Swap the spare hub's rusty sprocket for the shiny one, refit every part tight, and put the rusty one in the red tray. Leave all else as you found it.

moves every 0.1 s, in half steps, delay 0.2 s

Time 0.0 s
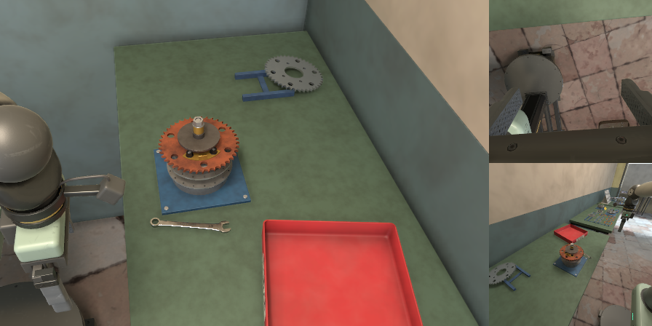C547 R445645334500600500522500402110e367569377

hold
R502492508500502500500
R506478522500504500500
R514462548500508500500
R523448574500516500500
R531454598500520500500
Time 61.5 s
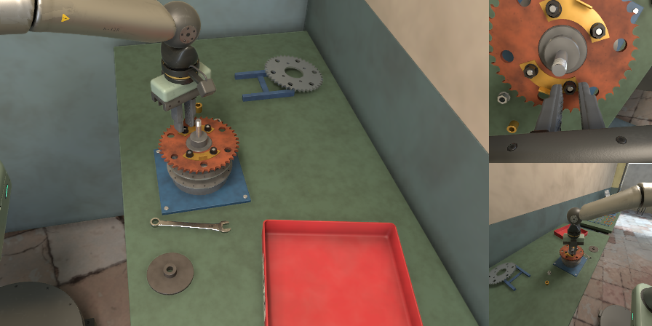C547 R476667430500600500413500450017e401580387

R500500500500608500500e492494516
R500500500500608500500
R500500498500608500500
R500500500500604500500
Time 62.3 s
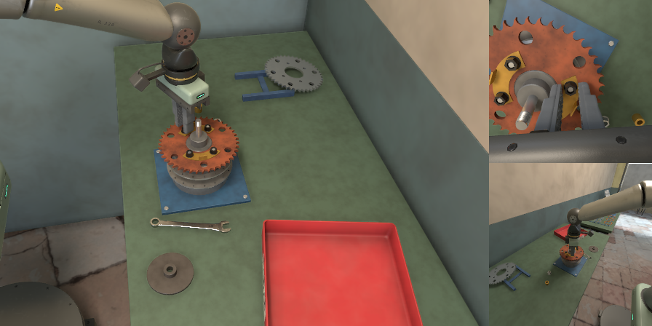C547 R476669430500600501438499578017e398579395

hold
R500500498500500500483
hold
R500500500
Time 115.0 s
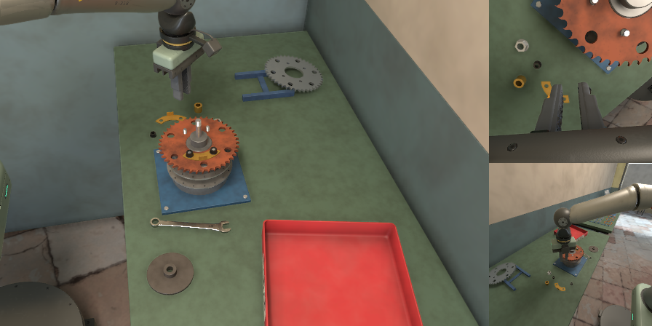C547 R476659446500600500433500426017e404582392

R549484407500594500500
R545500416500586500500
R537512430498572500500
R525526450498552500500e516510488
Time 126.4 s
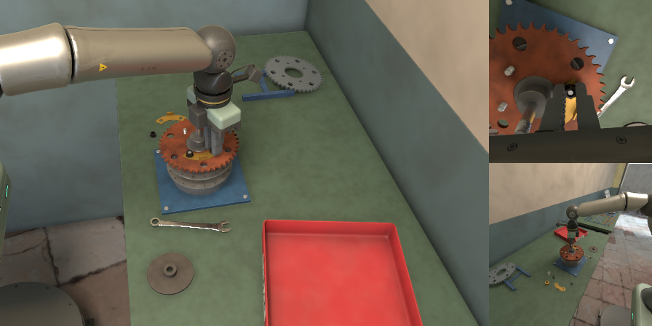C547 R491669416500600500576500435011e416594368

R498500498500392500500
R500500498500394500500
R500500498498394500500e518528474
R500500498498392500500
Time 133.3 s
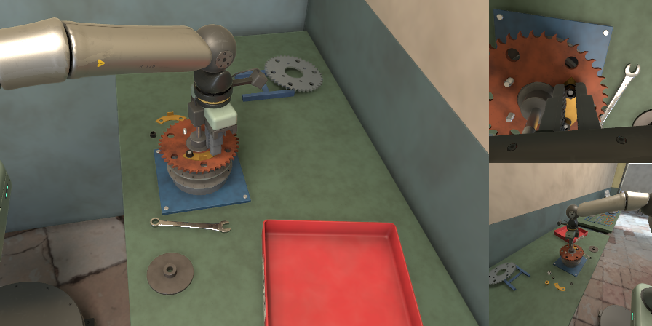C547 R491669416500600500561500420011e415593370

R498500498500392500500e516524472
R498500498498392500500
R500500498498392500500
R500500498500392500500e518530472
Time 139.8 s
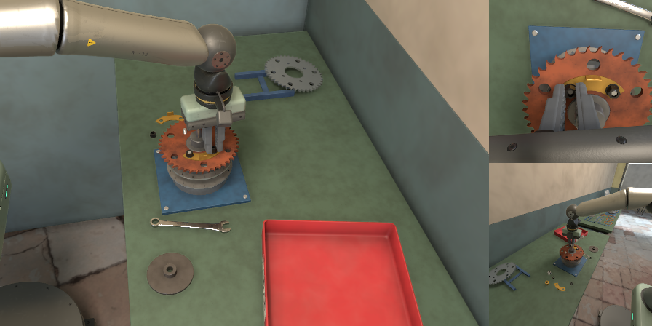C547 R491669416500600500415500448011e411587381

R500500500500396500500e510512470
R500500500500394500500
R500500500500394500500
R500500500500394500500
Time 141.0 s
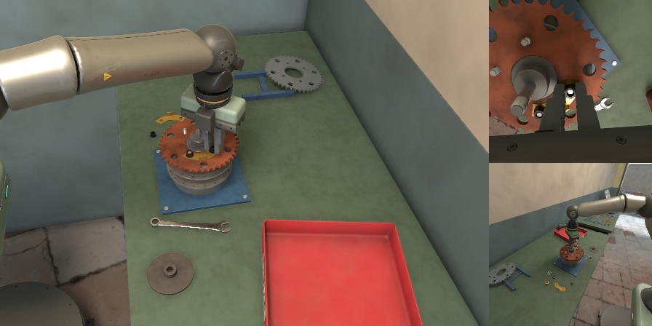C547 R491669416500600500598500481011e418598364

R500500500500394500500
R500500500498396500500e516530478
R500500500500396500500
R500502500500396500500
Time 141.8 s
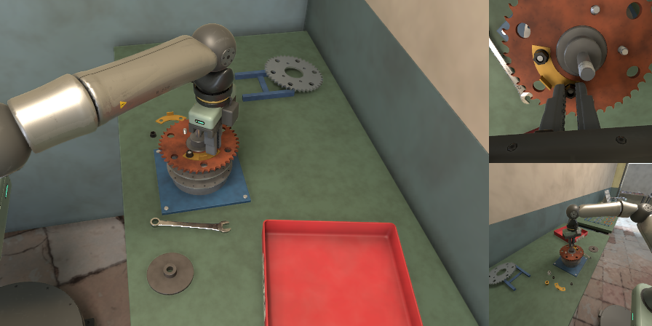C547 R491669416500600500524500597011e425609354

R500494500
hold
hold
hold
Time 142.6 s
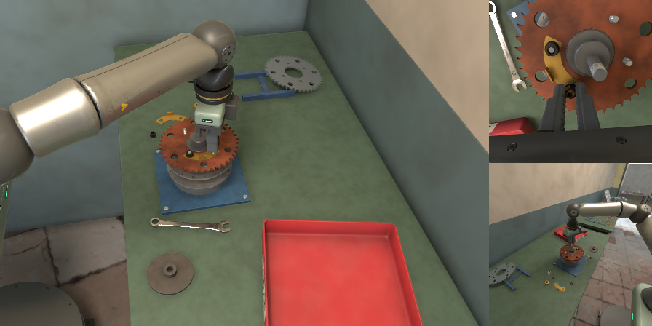C547 R491665416500600500514500599011e424609355

R498488478500552500500e484484494
R498496472500572500500e480482492
R498500464500588500500e474474494
R498500462500596500500e472470498
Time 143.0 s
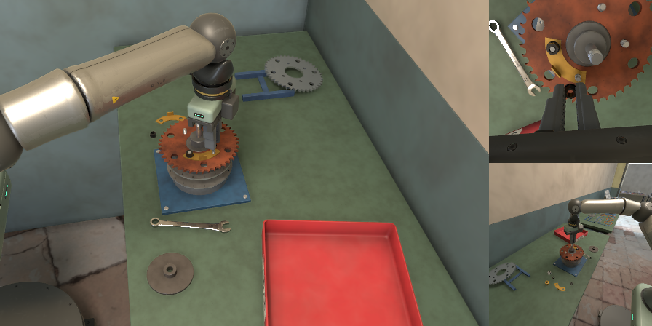C547 R491663411500600500550500587011e421605354

R498500460500598500500e472470500
R498500462500600500500e472470504
R498500462500600500500e472472506
R498500462500600500500e474474508
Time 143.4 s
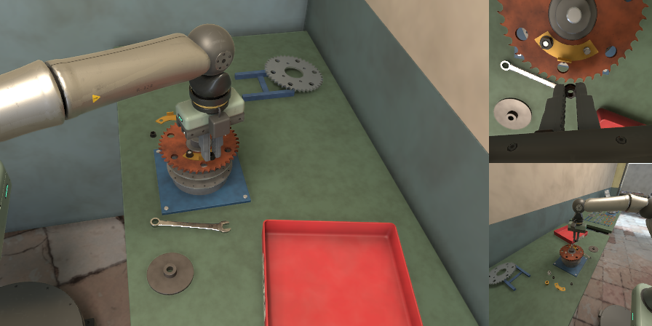C547 R491663403500600500595500530011e414598354

R498500460500600502500e476474508
R498500462500600500500e476474510
R498506462500600500500e478478512
R498516462500598500500e482482510
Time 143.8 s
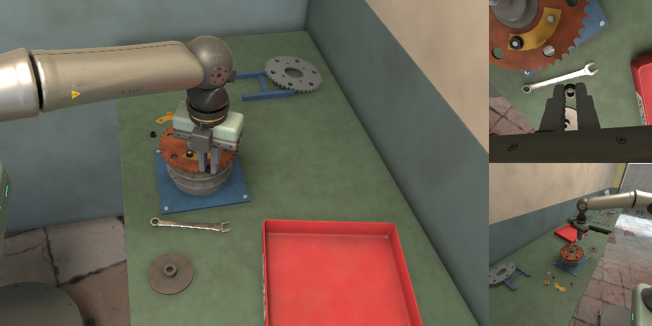C547 R490663395500600500590500456011e409592356

R498538462500598500500e490488508
R498560462500598500500e496496506
R498574464500596500500e504502504
R498580466500588500500
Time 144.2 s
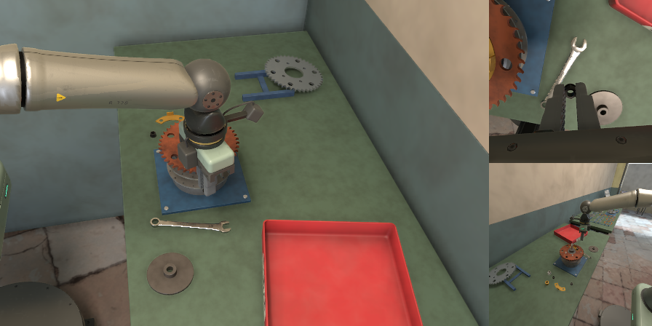C547 R489671386500600500536500407011e406590358

R498582472500568500500
R500580482500548500500
R500566490500526500500
R498548496500510500500
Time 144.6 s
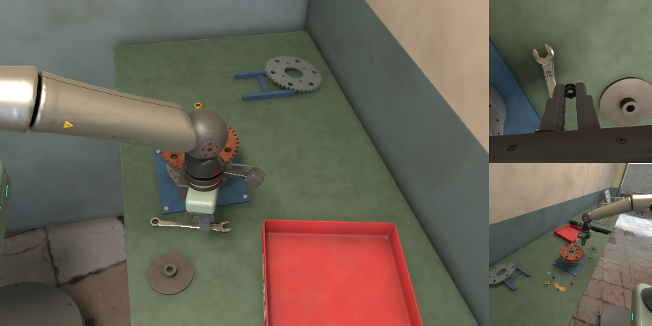C547 R489689380500600500483500401011e410592358

R500528500
R500516500
hold
hold
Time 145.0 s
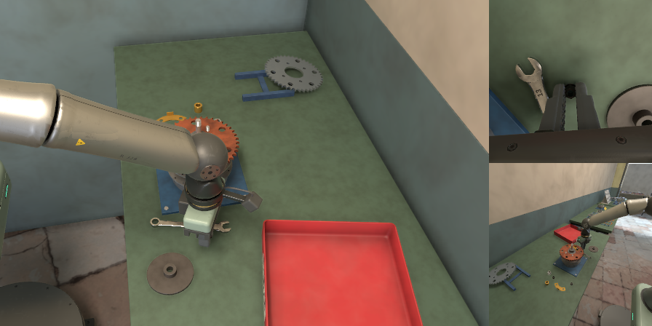C547 R489696380500600500479500402011e412594358

hold
R500502500500500500510
hold
hold
hold
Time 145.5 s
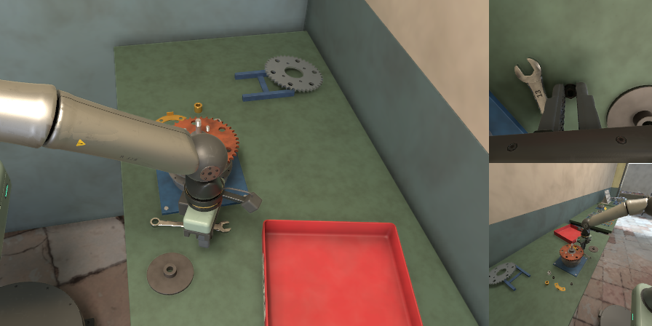C547 R489696380500600500478500402021e412595358

R500492500
R500482500
R500464502e486490500
R500442504500504500500e480482502
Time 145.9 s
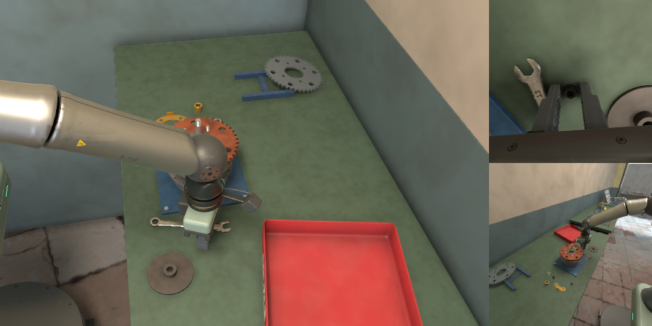C547 R489695380500600500479500402021e412594358

R496426510500516500500
R494420524500534500500
R488420540500554500496
R485420552500576500500
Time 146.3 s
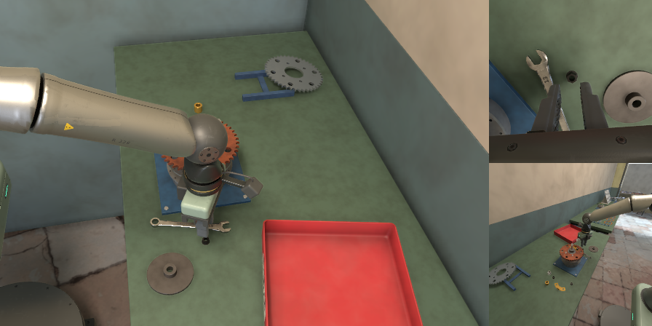C547 R488682381500600500470500405021e406588362

R481432562500590500500
R481450568500594502500e480478548
R481470568500598502500e486486542
R483488566500598500500e488488542
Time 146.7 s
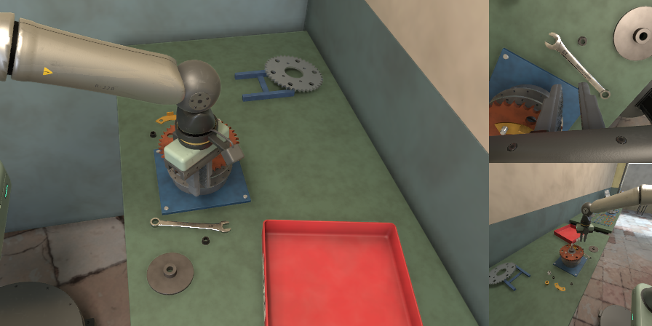C547 R485666394500600500422500438017e400581373

R483498564500592500500e490490540
R485500556500582500500e492492532
R486502542500564500500
R492504528500542500500
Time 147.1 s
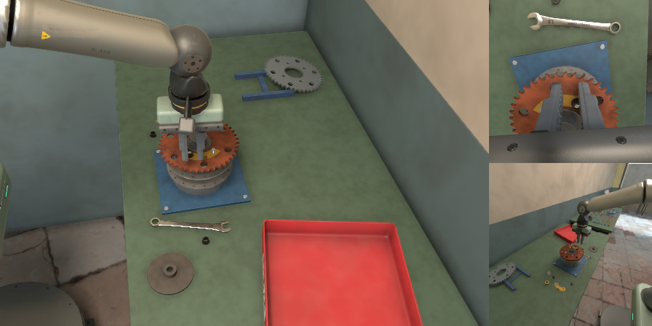C547 R481663408500600500400500504017e398579382

R496504514500522500500
hold
R500500500
hold
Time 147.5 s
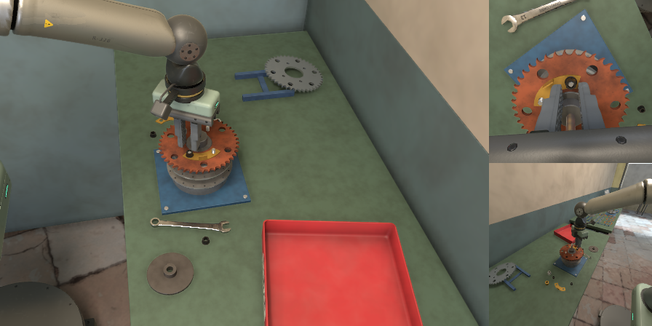C547 R479664413500600500405500531017e398579384

hold
R500504500
R500512500500498500500
R500520500
R500526500500498500500
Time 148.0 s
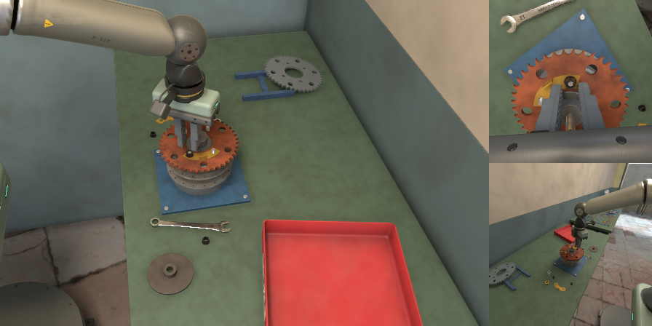C547 R479665413500600500405500530017e398579384

R500522500
R500514500
hold
R500502500
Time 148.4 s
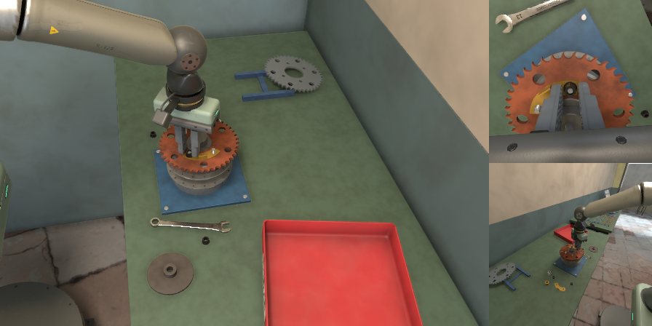C547 R479669413500600500404500529017e400580384

R500500500500500500483
hold
hold
hold
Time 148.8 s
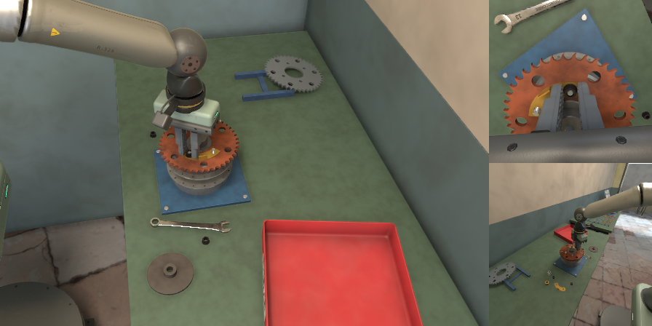C547 R479670413500600500404500529011e400580384

R500500500500496500500
R500500500500476500500
R500500500500448500500
R500500500500420500500
R500500500500400500500e508506474
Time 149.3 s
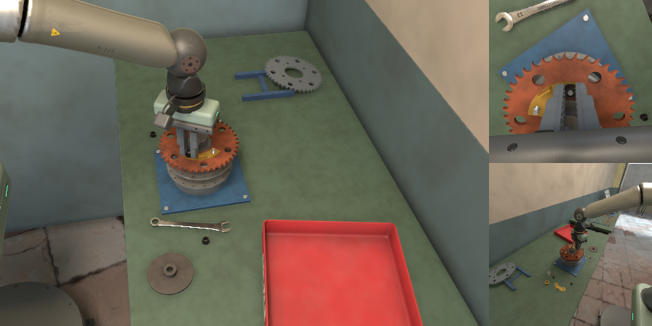C547 R479670413500600500401500517011e400580383

R500500500500392500500
R500500500500392500500
R500500500500392500500
R500500500500392502500e512512470
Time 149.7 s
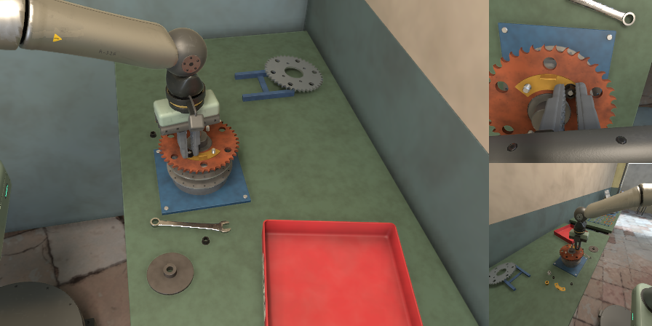C547 R480670413500600500416500445011e401581378

R500500500500390502500
R500500500500390500500
R500500500500392500500e512516466
R500500500500392500500
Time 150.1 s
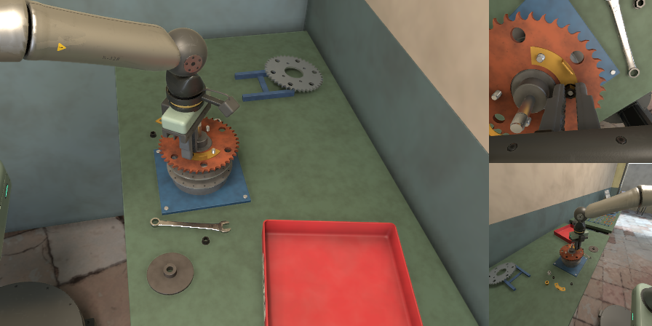C547 R480670413500600500484500401011e404583372

R500500500500390500500
R500500500500390500500e518522462
R500500500500390500500
R500500500500392500500
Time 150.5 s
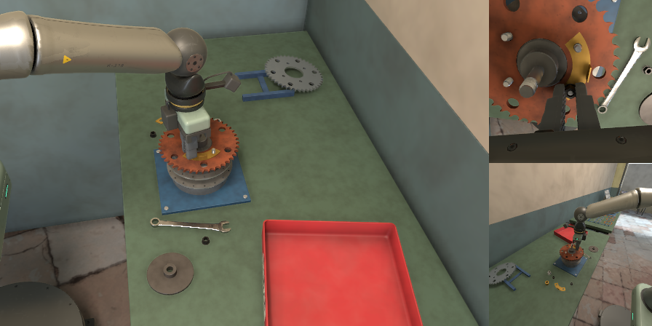C547 R480670413500600500562500422011e407588364

R500500500500392500500e520530464
R500500500500390500500
R500500500500390500500
R500500500500392500500e522538466
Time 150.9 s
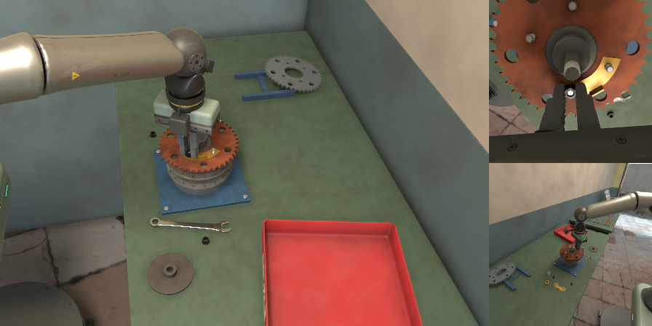C547 R480670413500600500600500493011e411594356

R500500500500392500500
R500500500500394500500
R500500500500412500500e518532478
R500500500500436500500
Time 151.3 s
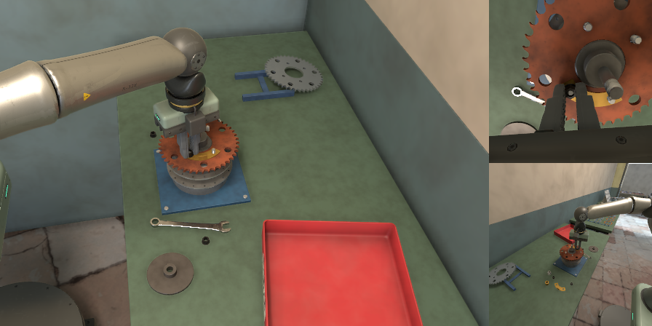C547 R479670413500600500573500568011e415602350

R500500500500464500500
hold
hold
R500500500500500500510
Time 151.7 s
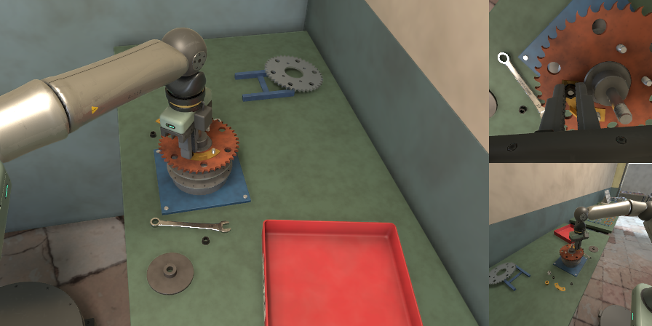C547 R479670413500600500540500592011e417605348

R500500500500500500506
hold
hold
R500498500500504500500
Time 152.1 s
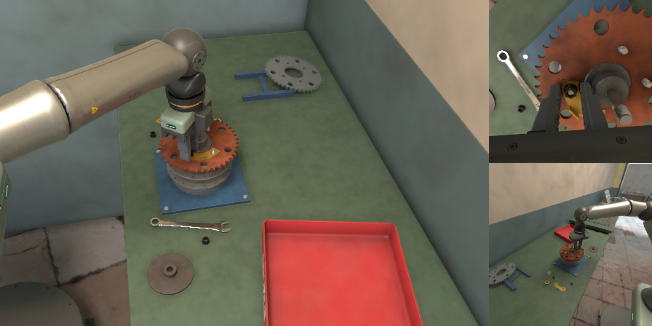C547 R480670413500600500540500592017e417605348

R500492500500516500500
R500486500500536500500
R500488500500566500500e486476516
R500494500500594500500e482470522
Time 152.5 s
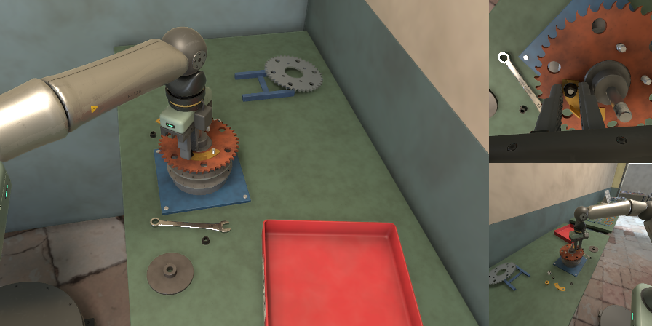C547 R479668413500600500548500588017e416603349

R500500500500606500500
R500500500500608500500
R500500500500608500500e480466530
R500500500500608500500
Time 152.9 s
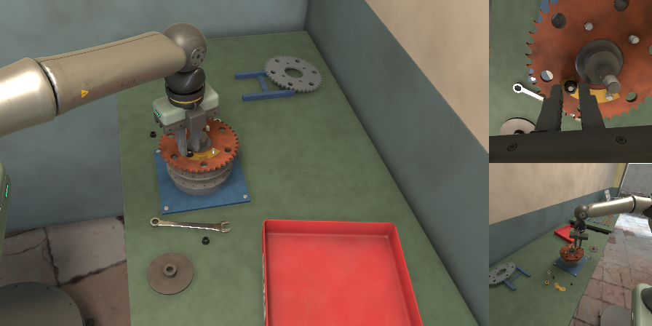C547 R479667413500600500593500536017e411595355

R500500500500608500500
R500498500500610500500e480474534
R500498500500608500500
R500500500500608500500
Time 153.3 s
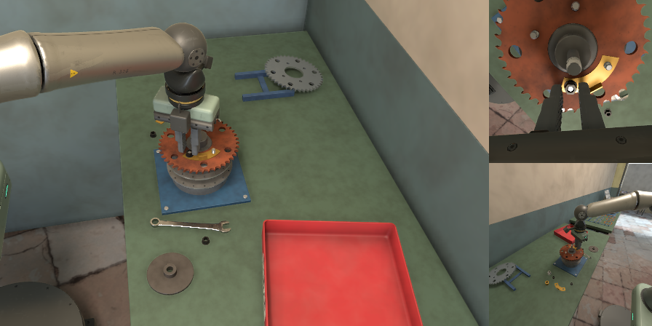C547 R479667413500600500590500456017e407589362

R500500500500608500500e484480532
R500500500500608500500
R500500500500608500500
R500500502500608500500e488486528
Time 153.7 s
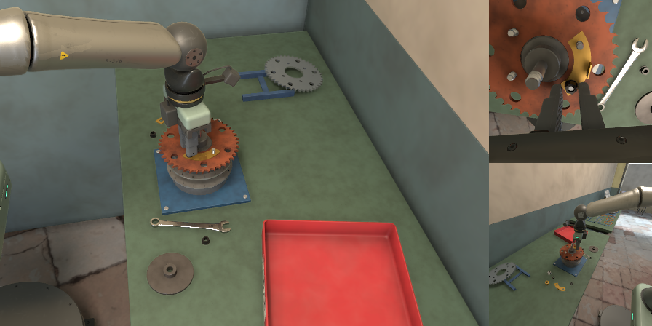C547 R479667413500600500529500404017e404584370

R500500500500608500500
R500500498500608500500
R500500500500610500500e490490524
R500500500500610500500
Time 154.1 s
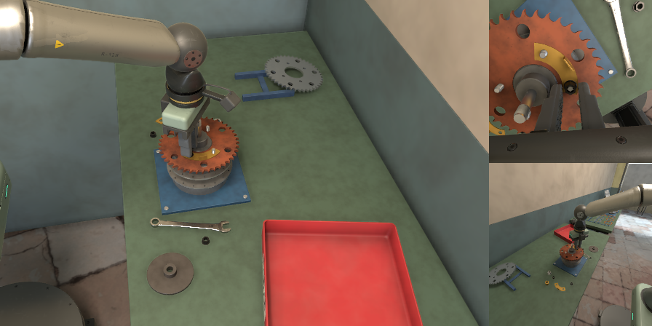C547 R479667413500600500449500414017e401581377

R500500500500608500500
R500500502500608498500e492494520
R500500500500608500500
R500500498500608500500
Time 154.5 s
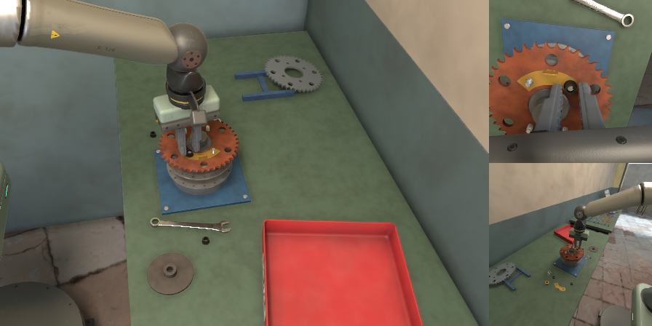C547 R479667413500600500402500479017e400580382

R500500500500608500500
R500500500500604500500
R500508500500578500500
R500516500500550500500e504502502
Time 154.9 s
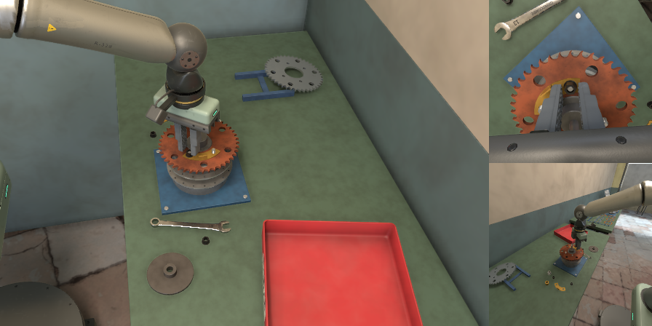C547 R479667413500600500418500557017e398579387

R500512500500524500500
hold
hold
R500500500500500500483
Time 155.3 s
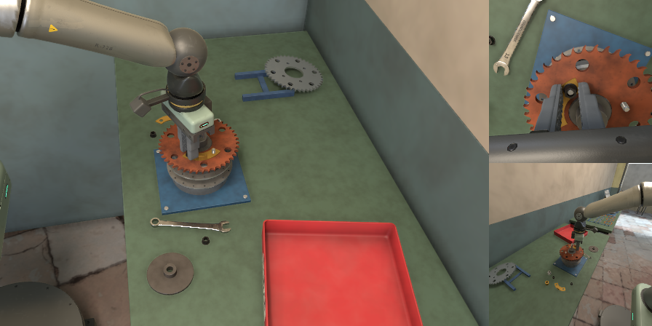C547 R480670413500600500441500581017e399579387

hold
hold
hold
R500500500500496500500
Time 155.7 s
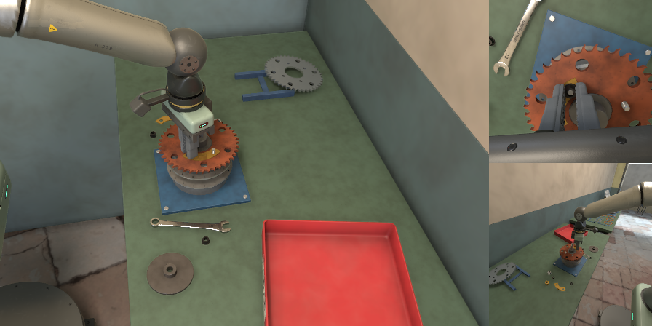C547 R479669413500600500441500581011e399579387

R500500500500482500500
R500500500500460500500
R500500500500430500500
R500500500500406500500
R500500500500396500500e506504478
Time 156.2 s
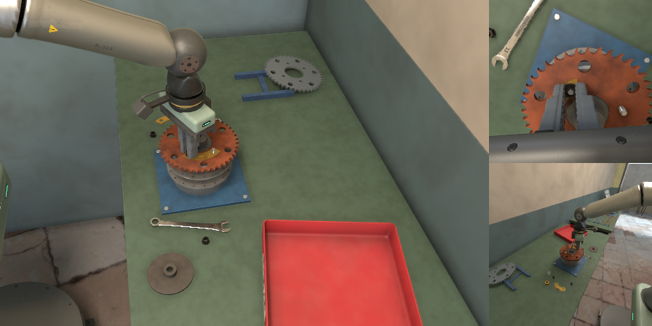C547 R479669413500600500425500566011e399579386

R500500500500392500500
R500500500500392500500
R500500500500392500500e506506474
R500500500500392500500
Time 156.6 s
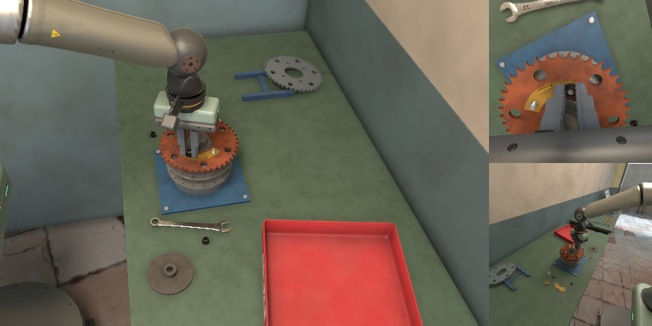C547 R480669413500600500400500492011e401580381

R500500500500394500500
R500500500500394500500e508510472
R498500500500392500500
R498500500500392500500
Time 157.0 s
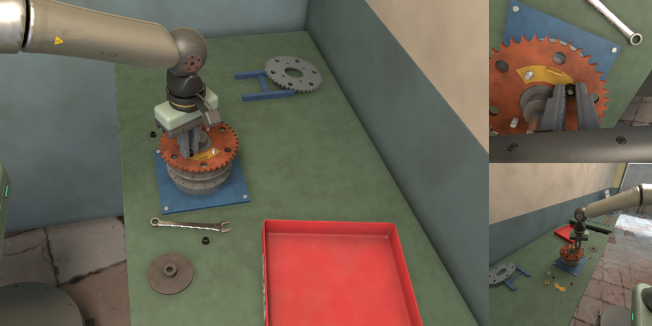C547 R480669413500600500437500423011e402582376

R498500500500392500500e512514468
R498500500500392500500
R500500500500392500500
R498500500500392500500e516522464
